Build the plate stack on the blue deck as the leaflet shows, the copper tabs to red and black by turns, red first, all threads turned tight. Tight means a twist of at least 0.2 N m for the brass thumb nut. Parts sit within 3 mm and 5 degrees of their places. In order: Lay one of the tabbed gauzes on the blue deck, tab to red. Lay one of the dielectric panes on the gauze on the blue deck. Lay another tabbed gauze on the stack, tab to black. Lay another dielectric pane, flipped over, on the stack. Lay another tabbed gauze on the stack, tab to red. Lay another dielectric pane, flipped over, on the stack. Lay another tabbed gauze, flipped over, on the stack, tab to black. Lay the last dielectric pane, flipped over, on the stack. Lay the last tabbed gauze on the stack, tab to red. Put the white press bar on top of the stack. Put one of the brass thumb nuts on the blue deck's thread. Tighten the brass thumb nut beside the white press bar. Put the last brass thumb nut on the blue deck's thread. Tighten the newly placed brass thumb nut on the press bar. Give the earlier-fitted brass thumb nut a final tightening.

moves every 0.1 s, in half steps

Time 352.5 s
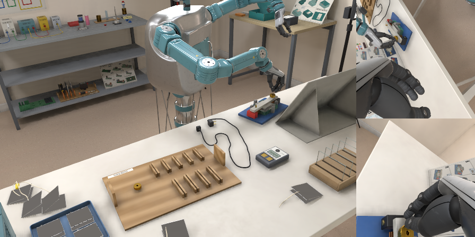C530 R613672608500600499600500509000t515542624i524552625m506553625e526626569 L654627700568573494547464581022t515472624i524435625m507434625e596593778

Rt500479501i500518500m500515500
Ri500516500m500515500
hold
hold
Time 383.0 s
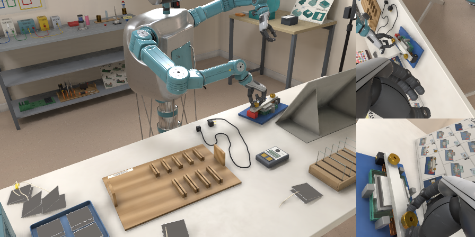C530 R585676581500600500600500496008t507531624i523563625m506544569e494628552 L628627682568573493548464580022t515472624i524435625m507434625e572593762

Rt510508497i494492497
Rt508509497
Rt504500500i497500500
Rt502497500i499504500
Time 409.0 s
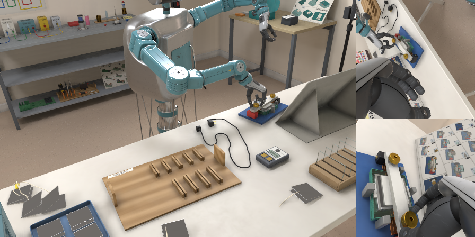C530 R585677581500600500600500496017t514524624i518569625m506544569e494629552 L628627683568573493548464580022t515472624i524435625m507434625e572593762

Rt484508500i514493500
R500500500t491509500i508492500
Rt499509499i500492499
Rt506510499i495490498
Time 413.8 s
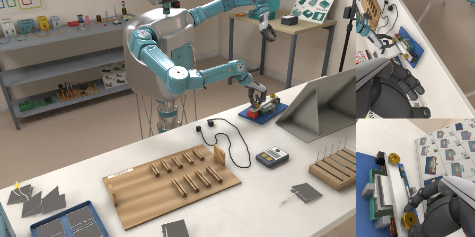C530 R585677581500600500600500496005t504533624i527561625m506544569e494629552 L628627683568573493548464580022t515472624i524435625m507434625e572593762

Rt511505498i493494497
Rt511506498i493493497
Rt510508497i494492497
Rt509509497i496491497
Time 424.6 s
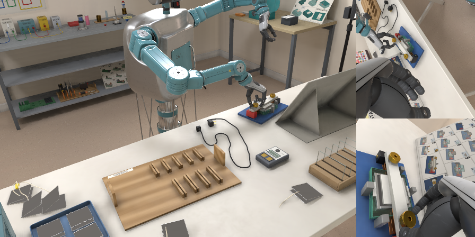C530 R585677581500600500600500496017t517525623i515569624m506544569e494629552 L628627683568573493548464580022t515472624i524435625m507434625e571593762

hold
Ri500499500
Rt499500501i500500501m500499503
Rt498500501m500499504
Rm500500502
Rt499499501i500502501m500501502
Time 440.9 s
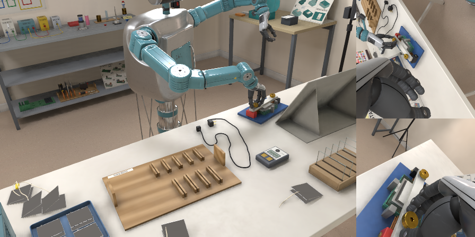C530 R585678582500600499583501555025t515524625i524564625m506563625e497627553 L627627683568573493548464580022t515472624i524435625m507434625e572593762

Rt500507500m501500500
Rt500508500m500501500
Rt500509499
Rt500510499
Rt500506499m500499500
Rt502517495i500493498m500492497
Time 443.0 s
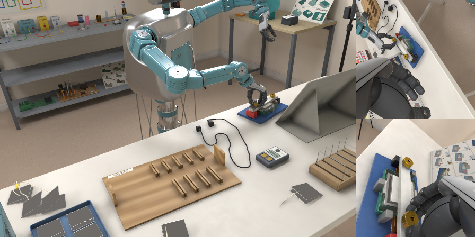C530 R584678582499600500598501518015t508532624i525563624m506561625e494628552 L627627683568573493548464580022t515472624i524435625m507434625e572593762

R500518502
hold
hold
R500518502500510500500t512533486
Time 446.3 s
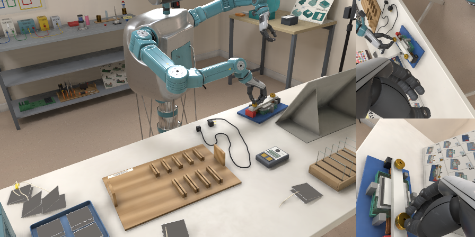C530 R584674582499600500600501508005t516540622i523561624m506558624e494627551 L628627682568573493548464580022t515472624i524435625m507434625e572593762

Rt499498502i501498501m500497501
Rt499500501i500497500m500497501
Rt500504500i500495500m500495500
R500502498i500495500m500495500
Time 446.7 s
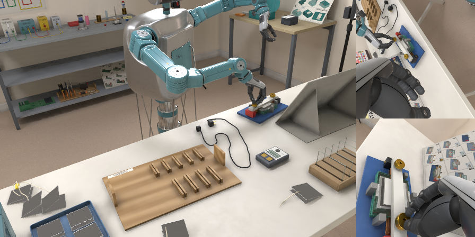C530 R584674582499600500600501508002t515539624i524558625m506555625e494627551 L628627683568573493548464580022t515472624i524435625m507434625e572593762

R502506498t500504500i500495500m500495500
R502504498i500494500m500497500
R500494498t500502499i499498499m500499499
R500490498t500507498i499496498m500496498
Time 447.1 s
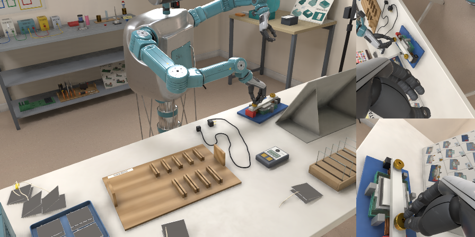C530 R584673582499600500600501508000t516542624i524553625m506551625e494627551 L628627682568573493548464580022t515472624i524435625m507434625e572593762

R500488500t500509497i499496498m500495498
R500492500
R500496500m499496498
hold
Ri499497499
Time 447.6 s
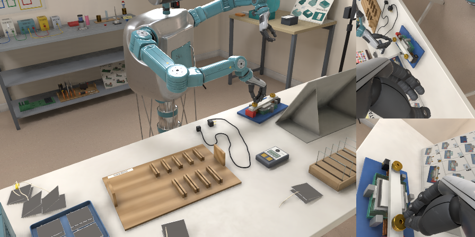C530 R584671582499600500600501508000t516544624i524552625m506550625e494626551 L628627682568573493548464580022t515472624i524435625m507434625e572593762

hold
Rt500504498i499499499m500499499
Rt500494500i501507500m501508500
Rt500482501i501514501m501519502
Rt499478501i501516501m500516500
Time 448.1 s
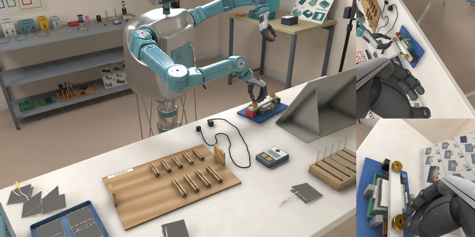C530 R584671582499600500600501508013t516534625i524562626m507563626e494626551 L628627682568573493548464580022t515472624i524435625m507434625e572593762

Rt499484500i500513500m500514500
hold
Rt500497500m500504500
hold
hold
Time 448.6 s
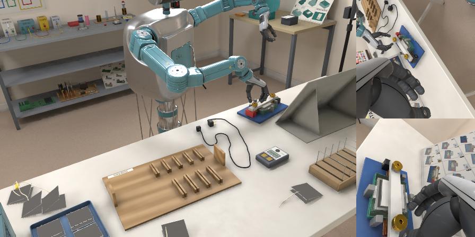C530 R584671582499600500600501508035t515522624i524571625m507572625e494626551 L628627682568573493548464580022t515472624i524435625m507434625e572593762

hold
hold
hold
Rt500501500m500499500
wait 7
R500500500500494500500
R498500502500486498500
R499498504500478498500
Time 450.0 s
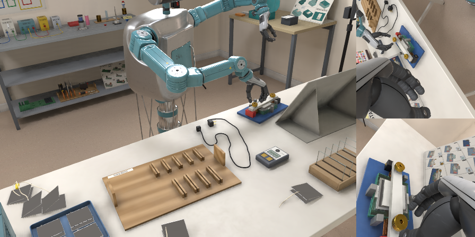C530 R584671582500600500599500515034t515522625i524572625m507571625e494626551 L628627682568573493548464580022t515472624i524435625m507434625e572593762

R499500504500472500500
R499500504500470500500
R499500506502470500500
R497500507502472500500
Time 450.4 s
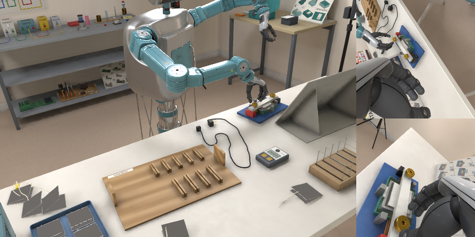C530 R584671583500600500593500536034t515522625i524572625m507571625e494626551 L628627682568573493548464580022t515472624i524435625m507434625e572593762

R497502505500472500500
R498506502500476500500
R498510502500482500500
R498518502
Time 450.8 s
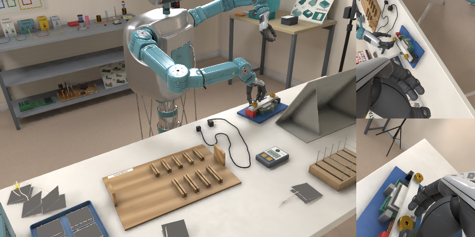C530 R583673584500600500586500550034t515522625i524572625m507571625e495626551 L628627682568573493548464580022t515472624i524435625m507434625e572593762

R500522500
R500520500
R500516500
hold
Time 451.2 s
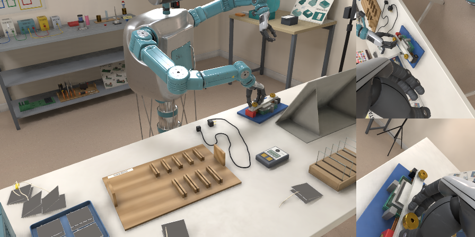C530 R583677584500600500587500550034t515522625i524572625m507571625e495628552 L628627682568573493548464580022t515472624i524435625m507434625e572593762

hold
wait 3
Rt500506500i500495500m500495500
hold
Rt500506500i500495500m500495500
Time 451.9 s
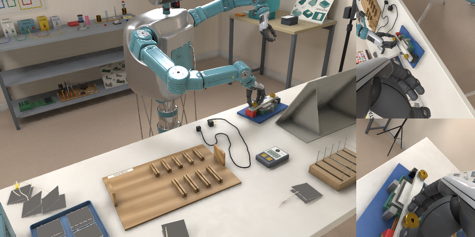C530 R583677584500600500587500550027t515526625i524568625m507568626e495628552 L628627682568573493548464580022t515472624i524435625m507434625e572593762

Rt500505500i500495500m500494500
Rt500505500i500495500m500494500
Rt500500499i500495500m500500499
R500502500
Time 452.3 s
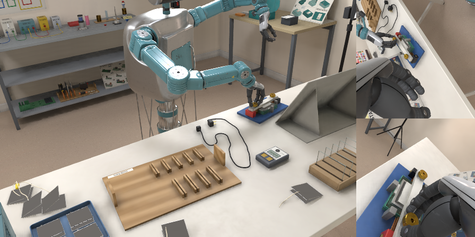C530 R584677584500600500587500550021t515528625i524563626m507565626e495628552 L628627683568573493548464580022t515472624i524435625m507434625e572593762

Rt501515496i499495498m499492497
Rt503527491i498490496m499486495
Ri498490496m499486495
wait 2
R500502500
R500504500
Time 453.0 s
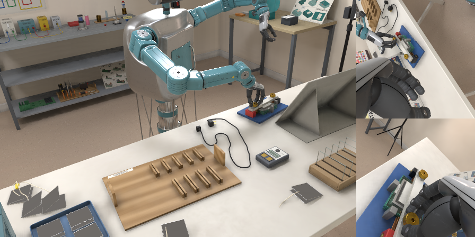C530 R583677584500600500586500550018t515530624i524562625m506564625e495628552 L627627682568573493548464580022t515472624i524435625m507434625e572593762

R500508500500508500500
R502508500500522500500t503527490i497488496m500486495
R502510500500534500500t504531488i497487496m500484494
R502510498500538500500t505534486i497486495m499483493
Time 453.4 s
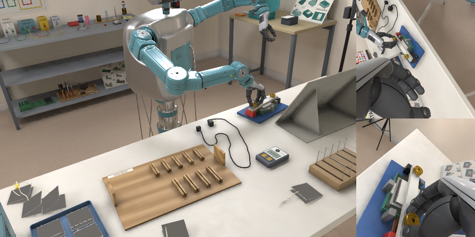C530 R583677584501600500594499535017t512530624i524561625m507564626e493629552 L627627683568573493548464580022t515472624i524435625m507434625e572593762

R501510496500540502500
R501512496500540502500t508534486
R501510494498532502500t509534486m500482492
R501512494
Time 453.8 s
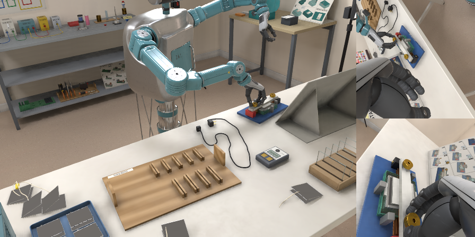C530 R584677585501600500599499512017t510530624i524560625m506564626e493630552 L627627683568573493548464580022t515472624i524435625m507434625e572593762

R501512494500506500500
R501512494t511534485
hold
hold
R501512494498512502500t513534485
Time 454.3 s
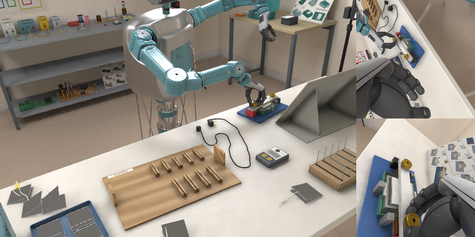C530 R584677584501600500599499512017t510530624i524560625m507564626e493630552 L627627683568573493548464580022t515472624i524435625m507434625e572593762

R501512492500522502500
R501512492500526502500
R501512492498524502500
R498510490498516502500
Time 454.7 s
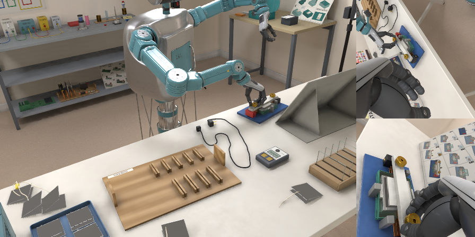C530 R584678585501600500600499497016t517531624i524559624m507564625e494632553 L627627683568573493548464580022t515472624i524435625m507434625e572593762

hold
Rt505533486
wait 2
R498510490500494502500t503527490i498492497m499486494
R499510492500486502500t503522492i498495498m499488495
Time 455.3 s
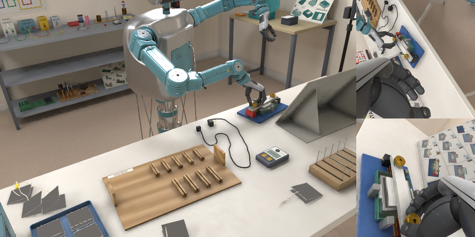C530 R584678585501600500600499497016t517531624i524559624m507564625e493632553 L627627683568573493548464580022t515472624i524435625m507434625e572593762

R499510492498490502500t502518494i499496499m499490496
Rt501516495i499497499m499491497
Rt500514497i499497500m500492498
Rt500512497i499498500m500493498
Rt499512497
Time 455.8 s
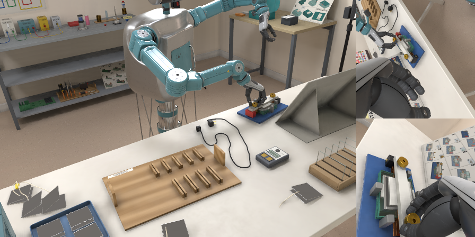C530 R584678585501600500600499502018t517530625i524561625m506564625e493631553 L627627683568573493548464580022t515472624i524435625m507434625e572593762

Rt499511497i499498499m500494498
R502500498500500500500t499510497
hold
R502502498t499511497i500498499
R500502498
R500500500500500500500
hold
Rt498511497i500499500
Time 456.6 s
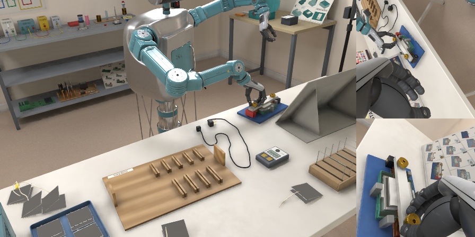C530 R584677585501600500600499503018t517530625i524561624m506564625e493631553 L628627682568573493548464580022t515472624i524435625m507434625e572593762

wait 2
Rt499505499i500499500m500497499
Rt501500500i500500499m500499500
Rt500499500i500501500m500501500
Rt500498500i500502500m500502500
Rt500498500i500503501m500503500
Rt500497500i500504500m500504500
Rt499494499i500507500m500505499
Ri500507500
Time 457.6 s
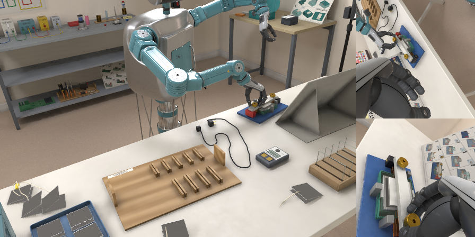C530 R584677585501600500600499503026t517525625i524565625m506569626e493631553 L628627682568573493548464580022t515472624i524435625m507434625e572593762

Rt499497500m500502500
hold
hold
R499496496i500501500
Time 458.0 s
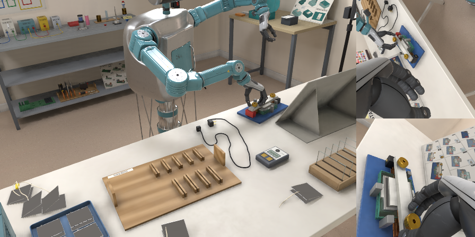C530 R584677585501600500600499503035t516521625i524571625m506572625e493631553 L628627682568573493548464580022t515472624i524435625m507434625e572593762

R497490494500502502500
R497470494
R500450498
R500442500
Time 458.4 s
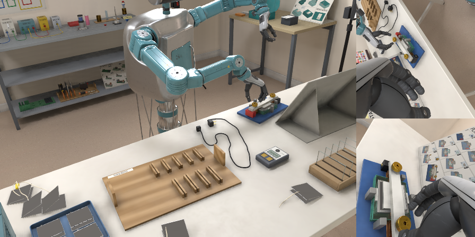C530 R584670584501600500600499502035t516521625i524572625m506572625e494629552 L628627682568573493548464580022t515472624i524435625m507434625e572593762

R500444500
R500456500
R500470500
R500488500
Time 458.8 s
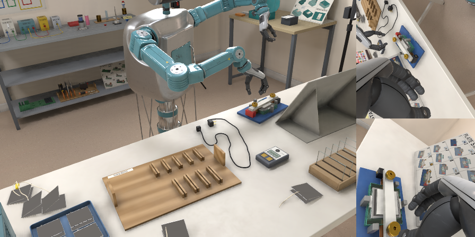C530 R583661584500600500600500502035t516521625i524572625m506572625e495624551 L628627682568573493548464580022t515472624i524435625m507434625e572593762

hold
hold
R497494494496498499500 L491504495500498500500t500506500i500495500m500495500
R492488485493496495500 L480510489500494502500i500494500m500494500
R481480470488492490500 L464522477501488504500
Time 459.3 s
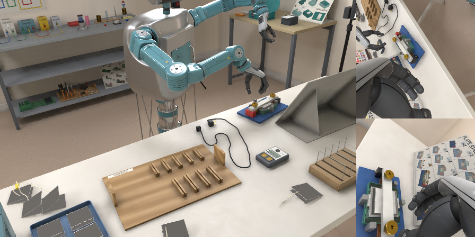C530 R583660582502600498600498503035t516521625i524572625m506572625e493624550 L626628682567574494547464581030t515476624i524431625m507431625e571593762

R473470458484490486500 L453534461499484506500
R467462446481486483500 L450544441497480509500t500501500
R465458441479484481500e437476461 L452550426496478511500
R464456439477484481500 L459552417494478513500
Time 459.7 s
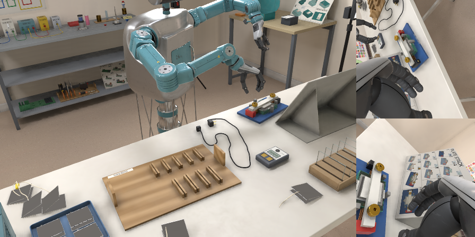C530 R577652571515598485598487514035t516521625i524572625m506572625e482620542 L615637670563577503537467587034t515477624i524429625m507429625e576592756

R464456439477484479500 L466552412492478515500e542484429
R462456437477484479500 L472552409489476518500
R462458437477486481500 L478550408487476518500
R462458437477486481500 L484550409487476520500
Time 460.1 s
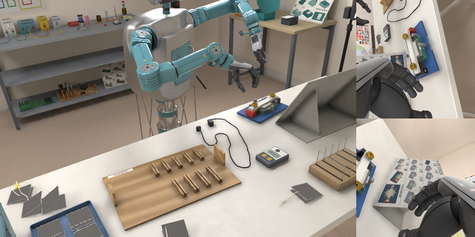C530 R569643558531590470593477528035t516521625i524572625m506572625e466616537 L608649651552585507524477594034t515478624i524429625m507429625e584591740

R464456437475484480500 L490548408487476522500
R462458437475484480500 L496546408486476524500
R462460437477484481500 L499544411486476526500e518524420
R467462442479486483500 L505540414486476526500e512526423
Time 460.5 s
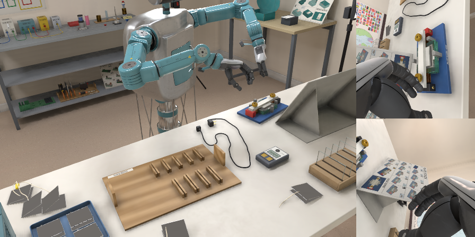C530 R561633544548578460585471544035t516521625i524572625m506572625e449612535 L606659632534594507510489599034t515478624i524429625m507429625e589595722

R472466450483488484500 L510538418486478526500e507530430
R480476465488492488500 L516534423486478528500
R488486477491496493500 L521530426488476528500
R497496490495498497500 L525526436490478526500
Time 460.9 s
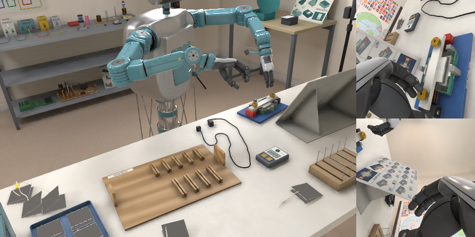C530 R557627536557569456579468552035t516521625i524572625m506572625e440609535 L607666617516599504497497600034t515478624i524429625m507429625e590602706

L526520447491482522500
R500500500 L523512464494488515500
L515508479497492509500
L507504491499496504500
